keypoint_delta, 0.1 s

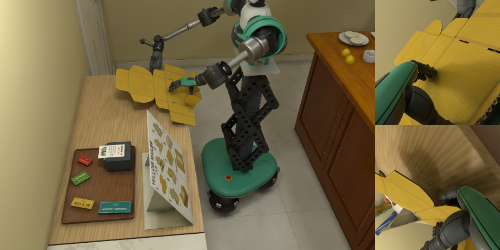R -189 1144 1807, 13 -24 -96, -27 92 -27, 96, tips 15 -12 123, 21 106 124, 4 106 126, -13 107 122, -28 104 102. L -34 1221 1652, -41 91 -5, 89 38 -26, 96, tips 15 12 122, 21 -106 124, 4 -106 125, -13 -107 121, -28 -104 102. Base. Camera 2126, 0 66 75, 100 0 0

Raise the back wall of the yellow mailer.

R503503482509503502499499500t500500500i500500500m500499500r500500500l500500500 L491505498504496503514510499t499495501i500500500m501501500r500501500l499500500 B500500500
